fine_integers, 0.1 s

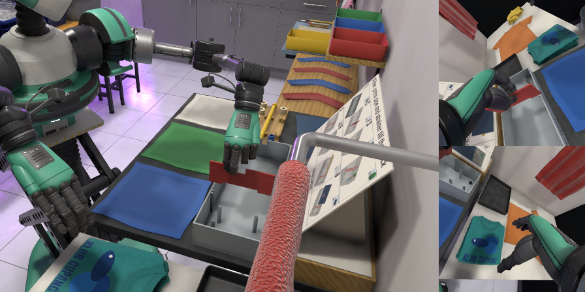R 469 -184 198, -1 -1 -100, 99 14 -1, 96, tips 15 -12 123, 21 106 124, 4 106 125, -13 107 122, -28 104 102. L 580 167 162, 0 -2 -100, -50 87 -1, 0, tips 14 -42 123, 23 -54 125, 7 -56 125, -10 -43 56, -22 -42 51. Base. Camera 969 -353 664, -53 63 -57, 75 66 4
46900,-18429,19829,-20550,-23749,181,9600,1494,-1202,12307,2111,10563,12424,395,10632,12533,-1255,10667,12163,-2816,10435,10223,58045,16689,16159,8120,-30325,237,0,1413,-4169,12347,2290,-5436,12499,657,-5562,12488,-1016,-4335,5551,-2198,-4176,5059,0,0,0

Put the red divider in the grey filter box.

46903,-18420,19827,-20548,-23751,183,9600,1492,-1200,12307,2112,10562,12425,393,10631,12533,-1256,10666,12164,-2816,10434,10224,58338,16622,15864,6875,-30627,714,56,1316,-5914,11649,2142,-4432,12100,561,-4567,11993,-1029,-4364,5530,-2128,-4093,5121,2,-10,0
